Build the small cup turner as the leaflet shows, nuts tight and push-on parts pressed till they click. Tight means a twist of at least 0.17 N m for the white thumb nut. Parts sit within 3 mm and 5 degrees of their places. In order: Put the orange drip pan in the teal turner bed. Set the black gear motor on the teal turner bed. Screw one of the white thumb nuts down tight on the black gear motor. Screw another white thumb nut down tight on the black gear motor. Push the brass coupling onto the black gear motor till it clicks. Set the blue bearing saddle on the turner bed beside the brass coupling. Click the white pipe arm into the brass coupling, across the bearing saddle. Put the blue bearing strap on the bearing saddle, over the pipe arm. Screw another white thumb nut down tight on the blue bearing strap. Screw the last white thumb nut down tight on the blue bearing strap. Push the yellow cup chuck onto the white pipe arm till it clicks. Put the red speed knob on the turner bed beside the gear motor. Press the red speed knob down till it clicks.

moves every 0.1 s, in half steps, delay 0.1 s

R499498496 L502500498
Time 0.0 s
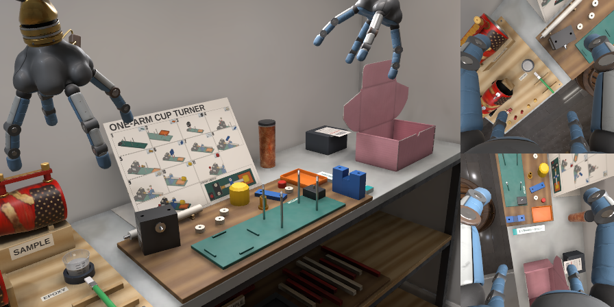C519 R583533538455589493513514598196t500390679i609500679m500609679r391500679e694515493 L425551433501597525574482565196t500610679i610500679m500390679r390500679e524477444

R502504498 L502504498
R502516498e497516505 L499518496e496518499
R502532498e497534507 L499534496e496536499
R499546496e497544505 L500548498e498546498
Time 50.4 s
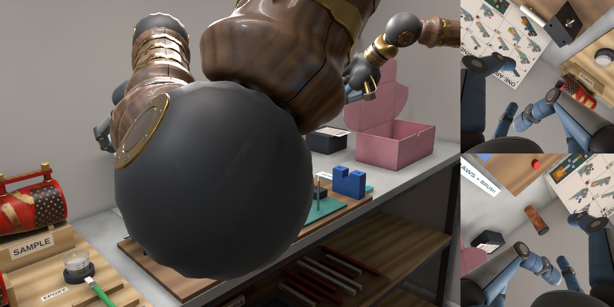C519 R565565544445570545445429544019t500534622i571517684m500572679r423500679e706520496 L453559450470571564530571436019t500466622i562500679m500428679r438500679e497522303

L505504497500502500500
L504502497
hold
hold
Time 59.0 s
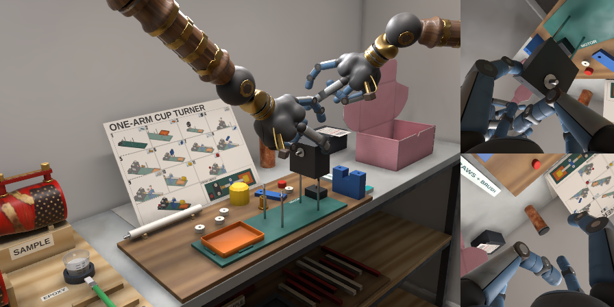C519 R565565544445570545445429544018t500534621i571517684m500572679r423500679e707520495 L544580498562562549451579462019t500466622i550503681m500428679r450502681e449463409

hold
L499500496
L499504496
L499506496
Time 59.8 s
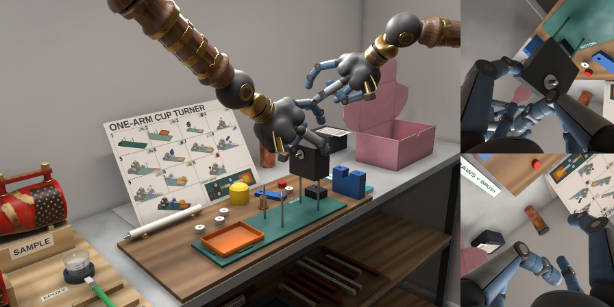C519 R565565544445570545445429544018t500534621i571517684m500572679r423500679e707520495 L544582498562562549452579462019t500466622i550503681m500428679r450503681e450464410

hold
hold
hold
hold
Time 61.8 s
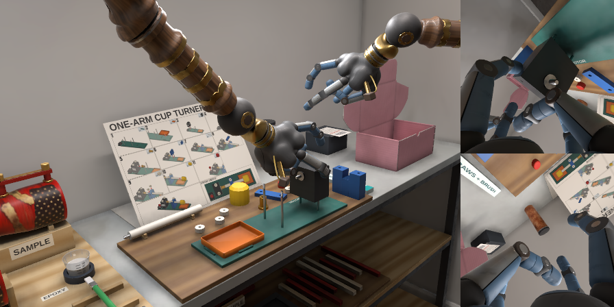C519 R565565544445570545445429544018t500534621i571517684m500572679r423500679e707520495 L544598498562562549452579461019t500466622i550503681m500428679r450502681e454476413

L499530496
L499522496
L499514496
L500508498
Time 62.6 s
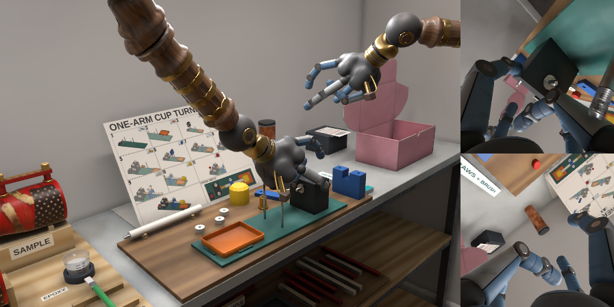C519 R565565544445570545445429544018t500534621i571517684m500572679r423500679e707520495 L543605498562562549452579461019t500466622i550502681m500428679r450501681e457479415

hold
Li510500500r490500500
Li516500500r484500500
Li516500500r484500500
L502500498i509500499r491500499
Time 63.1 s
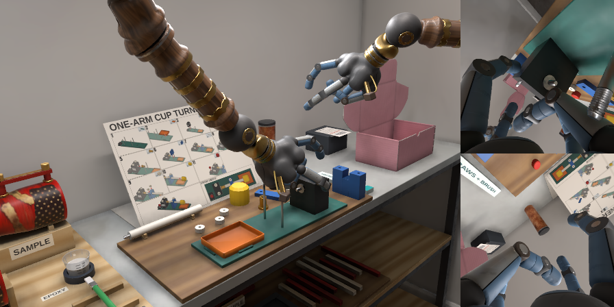C519 R565565544445570545445429544019t500534622i571517684m500572679r423500679e707520495 L543605498561562549452579461019t500466622i557501681m500428679r444501681e457480415

Li499499499r501499499
Li495499498r505499498
hold
hold
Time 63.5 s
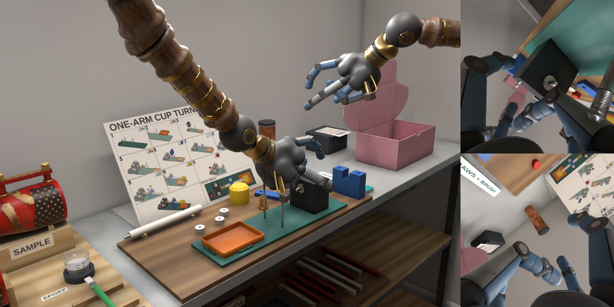C519 R565565544445570545445429544018t500534621i571517684m500572679r423500679e707520495 L544605498561562549452579461019t500466622i562501680m500428679r439500680e457480415

hold
hold
hold
R494486501 L500486498
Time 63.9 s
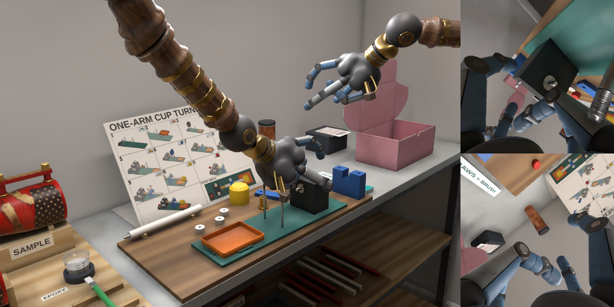C519 R565565544445570545445429544018t500534621i571517684m500572679r423500679e707520495 L544605498561562549452579461019t500466622i560500679m500428679r440500679e457480415

R485470507503498504500 L500472498498500500500
R473448516504496507500 L493458495496498501500
R464430524506496509500 L482452493491494498500
R459420527508496509500 L474462491480482492500
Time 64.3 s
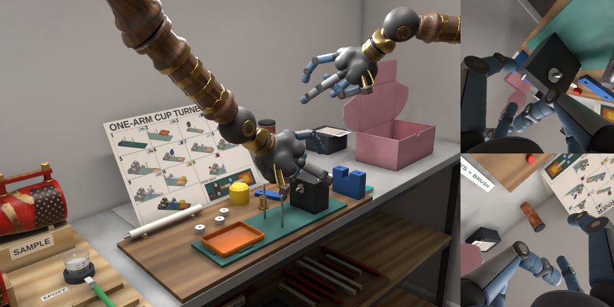C519 R560557547441568545447426542018t500534622i571516684m500572679r423500679e704518500 L542598498561563548452578459019t500466622i560500679m500428679r440500679e454473414

R459416529508496511500 L465478491467470490500
R459418529508496511500 L463494491457462489500
R463424526508496511500 L465502491450454486500
R472442520 L463506491448450486500
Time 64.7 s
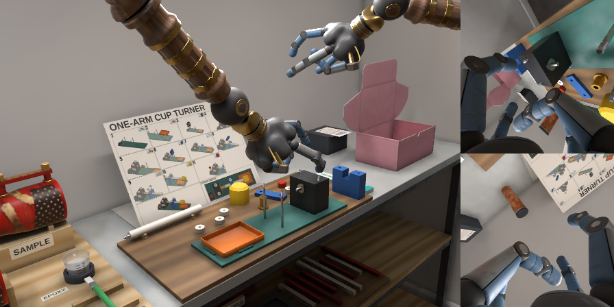C519 R551539554436561546451421536018t500534621i571516684m500572679r423500679e697516509 L535595496555571544472565430019t500466622i560500679m500428679r440500679e453462418

R482462512505498505500 L463506487451448490500
R493480504 L465504491460452492500e510466527
R497492496 L469508486466458493500e514470528
L469506490469460496500e505484515
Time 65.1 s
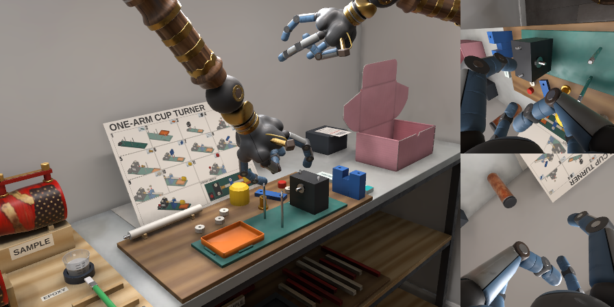C519 R548532557434558547452419533019t500534622i571516684m500572679r423500679e696515511 L526597495546581537508538408019t500466622i560500679m500428679r440500679e455454423

L469508488469458496500e490512482
L467510487469454496500e479536455
L463512487467448497500e475556440
L458512486465442497500e478566433
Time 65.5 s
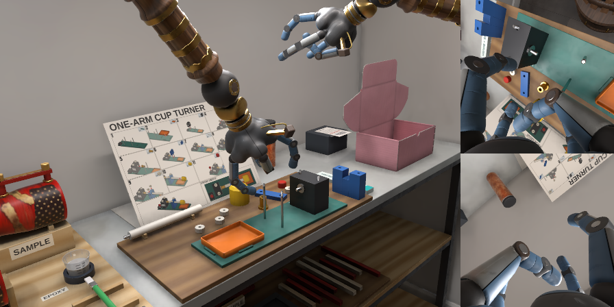C519 R548533557433558547453418533018t500534621i571516684m500572679r423500679e696515511 L518600493537588530540514409019t500466622i560500679m500428679r440500679e451460415

L454514487465438499500e484574434
L450514488467436501500e493572444
L451516490468434503500e500546471
L453516489470434504500e506522501
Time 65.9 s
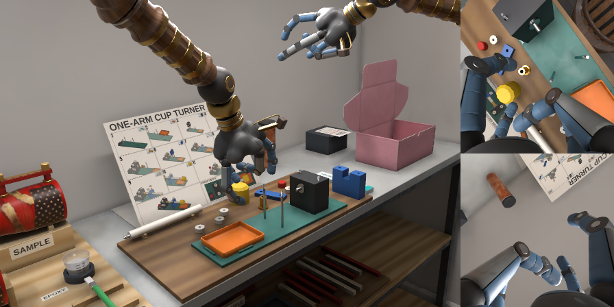C519 R548533557433558547453418533019t500534622i571516684m500572679r423500679e696515511 L508603490527594522573495432019t500466622i560500679m500428679r440500679e449471404

L457518490473434506500e509512514
L459516490475432509500e510510518
L461514490478430511500e513512522
L465514491478430513500e515514523
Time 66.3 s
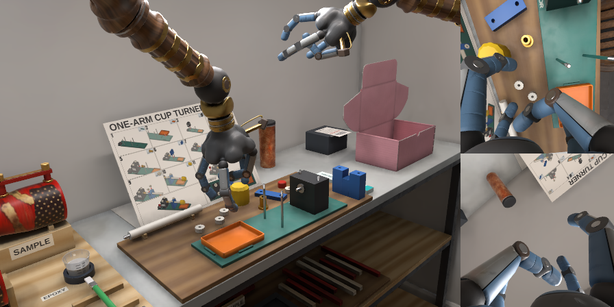C519 R548533557433558547453418533018t500534621i571516684m500572679r423500679e696515511 L498607488515598512597488479019t500466622i560500679m500428679r440500679e450475405

L465518491482436512500e515516521
L463522491486444511500e514518520
L468520492490458510500e512522510
L476518493495476507500e510528498
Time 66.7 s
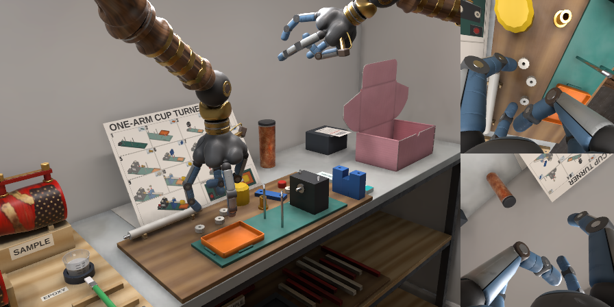C519 R548533557433558547453418533018t500534622i571516684m500572679r423500679e696515511 L489611486503600502596496528019t500466622i560500679m500428679r440500679e453478408

L484512493499490504500e505522493
hold
L499500496500500500500
hold
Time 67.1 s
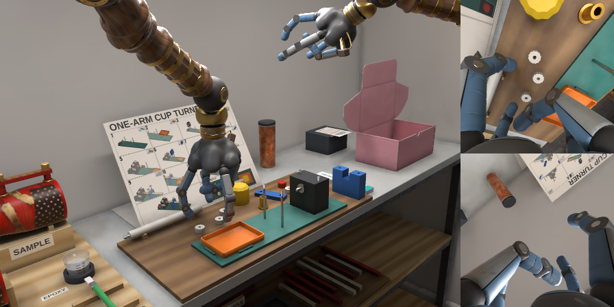C519 R548532557433558547453418533018t500534622i571516684m500572679r423500679e696515511 L485614485500600500592500539019t500466622i560500679m500428679r440500679e453482407

Lt500502507m500503500r503500500
Lt500514530i490500503m500516501r510500503
Lt500527541m500511504r510500503
L502498498t500523527i489500502m500511503r511500502
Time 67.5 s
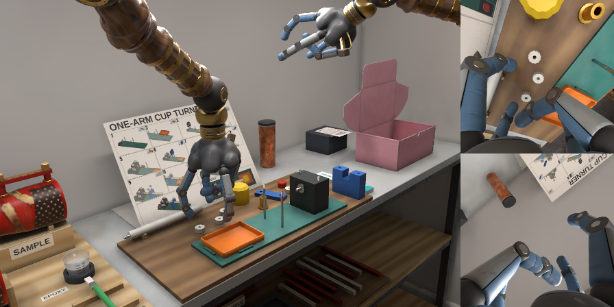C519 R548533557433558547453418533018t500534621i571516684m500572679r423500679e696515511 L485614485500600500592500539018t500469634i559500680m500432679r443500680e453482407

Lt500523517i486500500m500513502r515500500
Lt500524513i485500499m500516500r516500499
Lt500523511i484500498m500517499r517500497
Lt500517504i485500497m500517498r513500497
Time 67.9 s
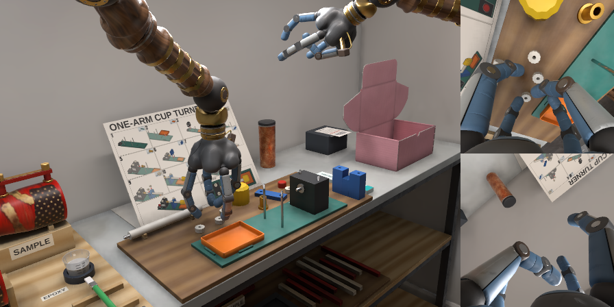C519 R548532557433558547453418533019t500534622i571516684m500572679r423500679e696515511 L486614485500600500592500539034t500503668i542500682m500449683r460500682e453482407

Lt500511501m500517497
Lt500504499m500514497
Lt500502500m500508498
Lt500507506
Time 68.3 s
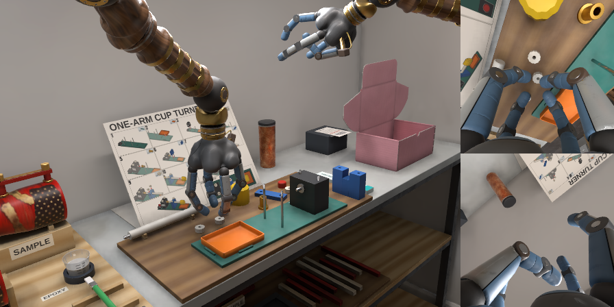C519 R548532557433558547453418533018t500534621i571516684m500572679r423500679e696515511 L485614485500600500592500539030t500520672i528500679m500470680r472500679e453482407

hold
hold
L502504498
L502514498
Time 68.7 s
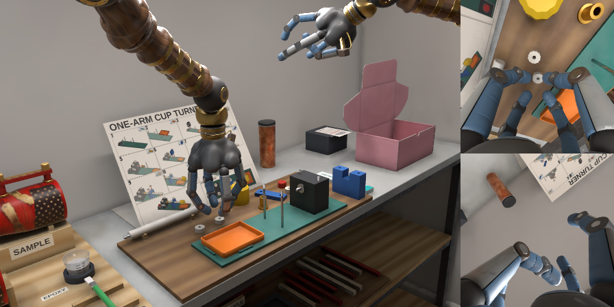C519 R548532557433558547453418533018t500534622i571516684m500572679r423500679e696515511 L485614485500600500592500539035t500527679i528500679m500472679r472500679e454482407

L502526498
L502534498
L501530496
L501520496
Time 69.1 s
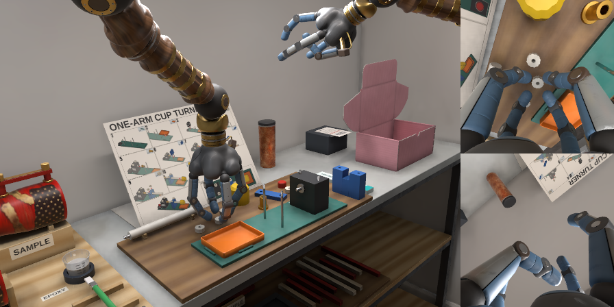C519 R548533557433558547453418533018t500534621i571516684m500572679r423500679e696515511 L486620485500600499592500539035t500527679i528500679m500472679r472500679e456487408

L498508498
hold
hold
hold
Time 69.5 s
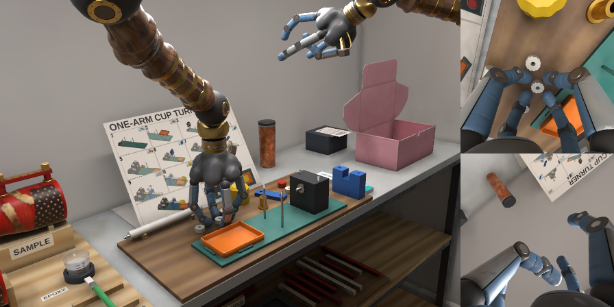C519 R548532557433558547453418533018t500534621i571516684m500572679r423500679e696515511 L486622485500600500592500539035t500527679i528500679m500472679r472500679e456488408

Lm500501500r501500500
Lt500495500i495500500m500505500r505500500
Lm500505500r505500500
Lt500495500i495500500m500506500r506500500
Lt500498500i497500499m500503499r503500499
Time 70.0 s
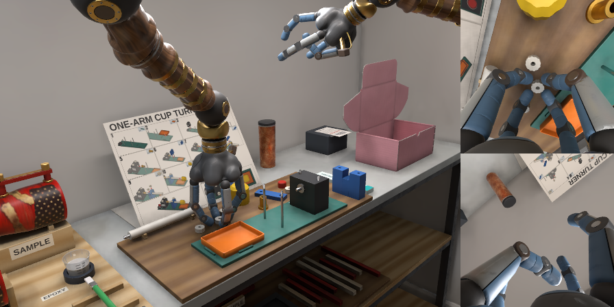C519 R548532557433558547453418533019t500534622i571516684m500572679r423500679e696515511 L486622485500600500592500539027t500523679i524500679m500476679r476500679e456488408

Lt500493497i490500495m500510495r510500495
Lt500498499i497500499m500504498r504500498
Lt500494497i492500497m500509496r509500496
Lt500490494i486500492m500515492r515500492
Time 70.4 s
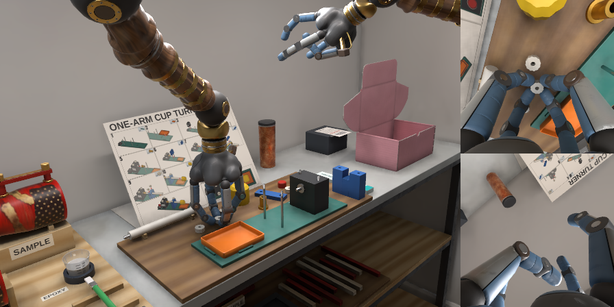C519 R548532557433558547453418533018t500534621i571516684m500572679r423500679e696515511 L486622485500600500592500539021t500520678i520500678m500480678r480500678e456488408

Lt500488493i482500490m500518490r518500490
Lt500489494i484499491m500517491r517500491
Lt500489494
Li483500491m500518490r518500490
hold
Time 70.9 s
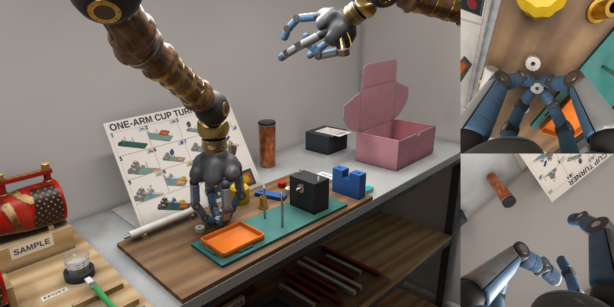C519 R548532557433558547453418533018t500534621i571516684m500572679r423500679e696515511 L486622485500600500592500539019t500519678i519500677m500481678r481500678e456488408

hold
Li484499491m499517491r517500491
L502490498e499492506
L502476498e495482505
L508452498500504500500e488470500
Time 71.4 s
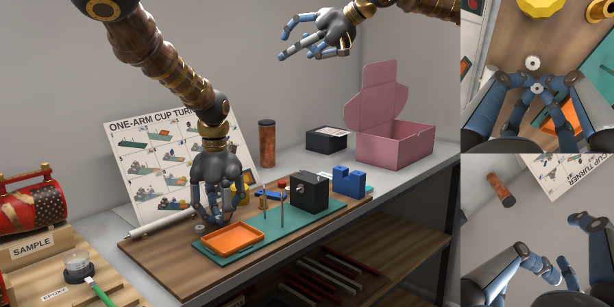C519 R548532557433558547453418533019t500534622i571516684m500572679r423500679e696515511 L486620485500600500592500539019t500519678i519500677m500481678r481500678e456486408

L516430501500508500500t500490495i485500492m500516491r516500491e484458499
L537414502500512500500e486450509
L556406505500516500500t500491495i486500492e490444519
L577410507500518500500m499515492r515500492e498450529
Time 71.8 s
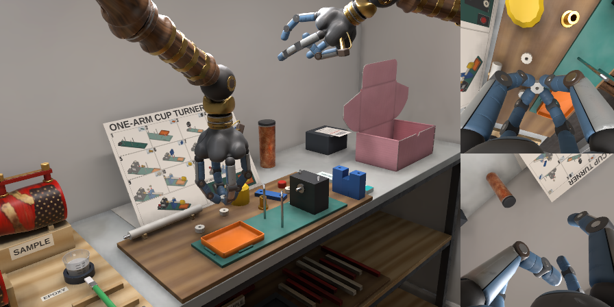C519 R548532557433558547453418533018t500534621i571516684m500572679r423500679e696515511 L492605486500600500595500532019t500519678i519500677m500481678r481500678e453478408

L590420510500518498500i487499493m499514492r514500492e509460541
L600432512500516498500e516472548
L608442510500516498500e526484556
L615454511500516500500e533490563
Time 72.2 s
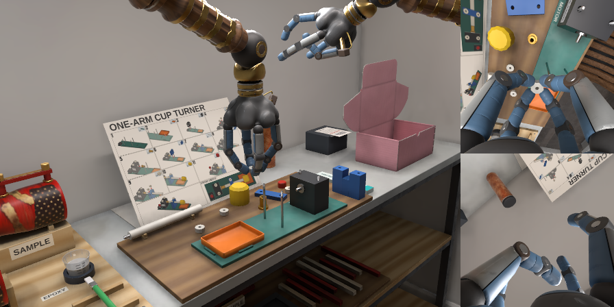C519 R548533557433558547453418533018t500534622i571516684m500572679r423500679e696515511 L512589488500600501598500520019t500519678i519500677m500481678r481500678e453468415

L617464511500518500500e543496571
L617484511500520498500e549510569
L611504512500520498500e555522566
L591532508500520500500e555530558
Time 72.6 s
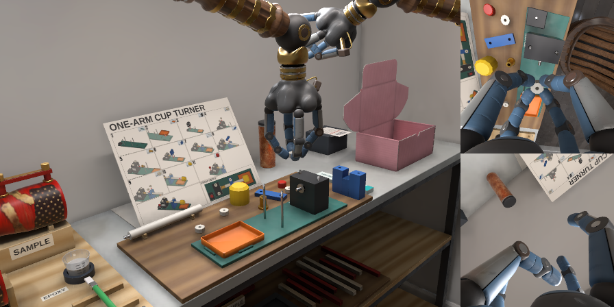C519 R548533557433558547453418533018t500534622i571516684m500572679r423500679e696515511 L540584492500600501600500504019t500519678i519500677m500481678r481500678e465469433

L566548505502520500500
L537548501502514498500
L516534499502506498500
L504516497502502500500
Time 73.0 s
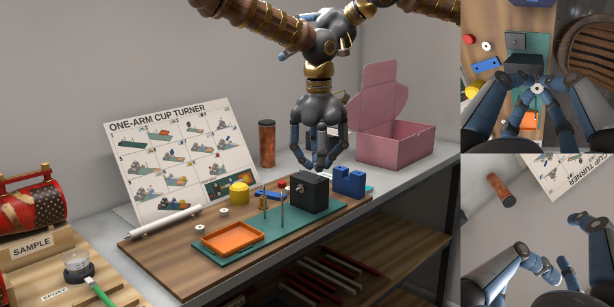C519 R548533557433558547453418533018t500534621i571516684m500572679r423500679e695515511 L549592493500600501600500494019t500519678i519500677m500481678r481500678e472474439

hold
Li486500493m500515492r515500492
hold
hold
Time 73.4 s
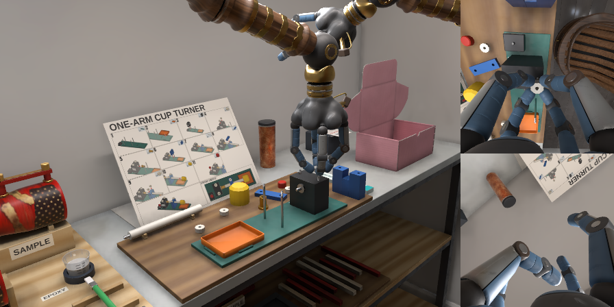C519 R548532557433558547453418533018t500534622i571516684m500572679r423500679e695515511 L550594493500600501600500493019t500519678i519500678m500481678r481500678e473476439

L500502498500500498500
L500506498
L500508498502500498500
L501508496
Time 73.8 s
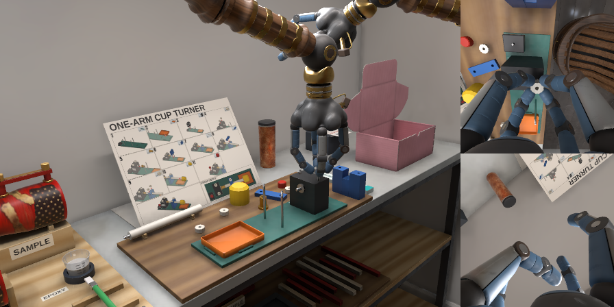C519 R548533557433558547453418533018t500534621i571516684m500572679r423500679e695515511 L550595493502600501600498493019t500519678i519500678m500481678r481500678e473477439

L501508496t500492496i487500493m499514493e505504503
L499508496r514500493e506498507
L499506496498500502500e510500510
L499508496497508505500m500513493
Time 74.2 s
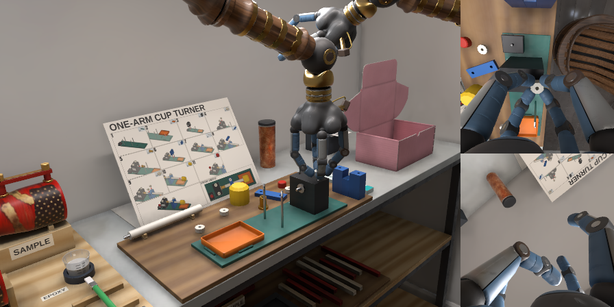C519 R548532557433558547453418533019t500534622i571516684m500572679r423500679e695515511 L550597493502600501600499493019t500520678i519501678m500481678r481500678e473477439

L500504498497544505500
L500500498498580502500t500493496i489500494m500512493r512500493e514466528
L500498498500598500500t500493497m500511494
L500498498500602500500e514460526
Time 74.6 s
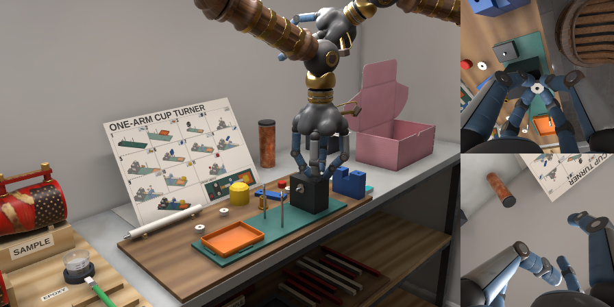C519 R548533557433558547453418533018t500534621i571516684m500572679r423500679e695515511 L550598493499600500584501446019t500520678i519500677m500481678r481501678e476472444

L500498498500600500500t500492496m500512494r513499493
L500498498500598500500e517464525
L499498496498598500500t500493497i490500495m500510495r512499494
L500498498498598500500t500494497i491500495r511499494e519470523
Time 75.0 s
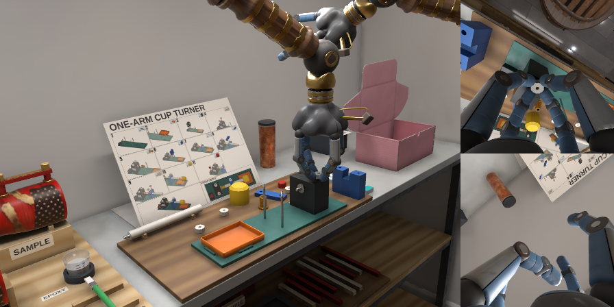C519 R548532557433558547453418533018t500534622i571516684m500572679r423500679e695515511 L550598493499600500524500403019t500520678i519500677m500481678r481501678e480464449

L500498498500596500500e519466523
L498498498500596500500t500495497i492501496m500509495r510500495
L500498498500598500500e518472519
L499498496500598500500t500494497m500509495r510499495
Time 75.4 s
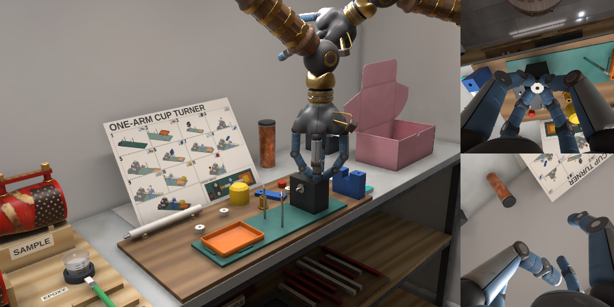C519 R548533557433558547453418533018t500534622i571516684m500572679r423500679e695515511 L550598493499600500453500412020t500520678i520501678m500481678r481501678e484457454

L497498496498598500500t500492496i489500494m500511494r512499493e520478516
L500498498498596500500i488500494m500512493r513499493e522478518
L500498498500596500500m500513493e522476518
L499496496500598500500
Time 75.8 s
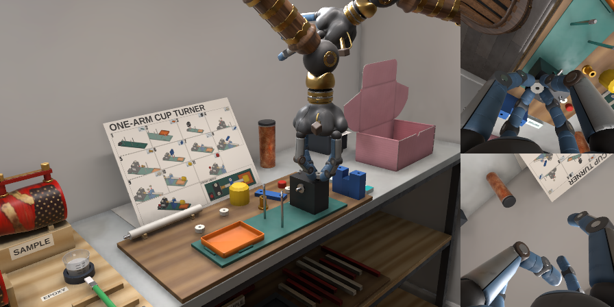C519 R548533557433558547453418533018t500534621i571516684m500572679r423500679e695515511 L550598493499600500406499466019t500520678i520500678m500481678r481500678e488451457

L499498496500598500500t500492496r513500493e519480514
L498498498500596500500
L500498498500596500500e519484512
L500498498500598500500
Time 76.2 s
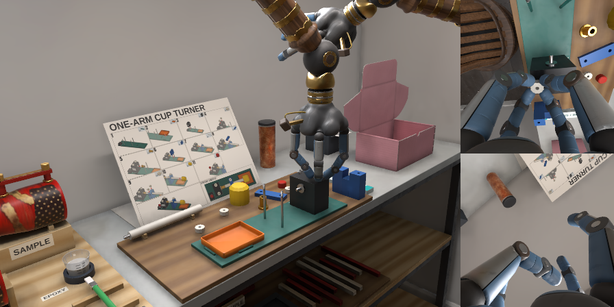C519 R548532557433558547453418533019t500534622i571516684m500572679r423500679e695515511 L550598493500600500408500538019t500519678i520500678m500481678r481500678e492447460

L500498498500598500500e519482512
L498498498500598500500
L500498498500596500500e521486512
L500496498500596500500
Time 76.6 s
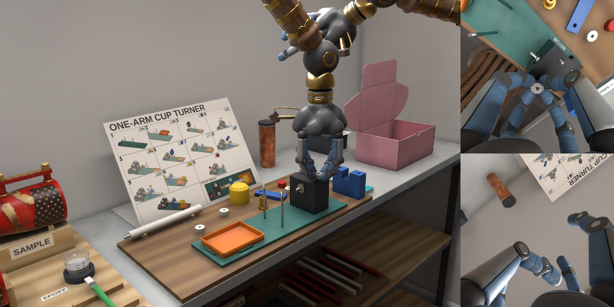C519 R548532557433558547453418533018t500534621i571516684m500572679r423500679e695515511 L550598493500600500457500590019t500519678i519500678m500481678r481500678e496444462

L500498498500598500500e514488507
L498498498500598500500t500494497i489501494m501512494r512500494
L500496498500596500500e514490507
L500498498500596500500e520488510
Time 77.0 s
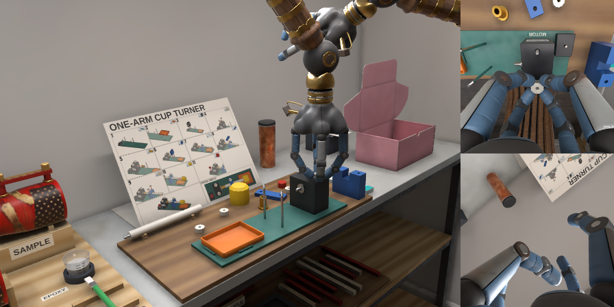C519 R548532557433558547453418533019t500534622i571516684m500572679r423500679e695515511 L550598493499600500520500598019t500519678i519500677m500481678r480500678e498442464

L500498498500596500500i490501495r512499494
L500496498500594500500
L500498498500580500500i491501495m501511494
L500498498500544500500
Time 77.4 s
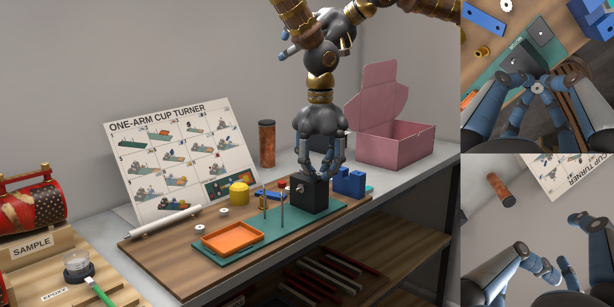C519 R548532557433558547453418533018t500534621i571516684m500572679r423500679e695515511 L550598493499600500579501561019t500520678i519500677m500481678r480500678e501440465

Lt500495497r511500494
Li492501496m501510495
Lt500494497i491501496
L500498498500496500500t500496499i495501498m500506497r507499497
L500498498500492500500t500499500i499500500m500501500r501500500e489512494
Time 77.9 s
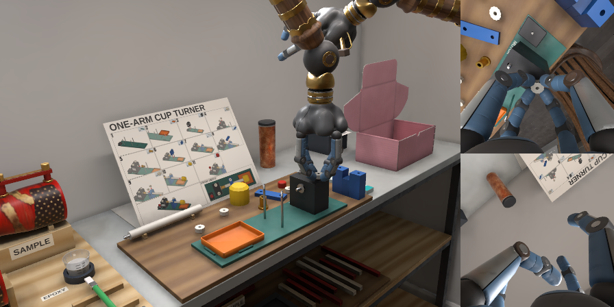C519 R548532557433558547453418533018t500534621i571516684m500572679r423500679e695515511 L550598493499600500586501551020t500520678i519501678m500481678r480500678e501440465

Re499494504 L500500498502474500500t500501500i501500500m500499500r499500500e463534481
L501500496502436500500t500502499i501500499m500499499r499500499e421574455
Re500494500 L501500496502408500500t500502499i502500499m500498499r498501499e399614429
L499502496502400500500t500503500i503500500r498501500e410624423
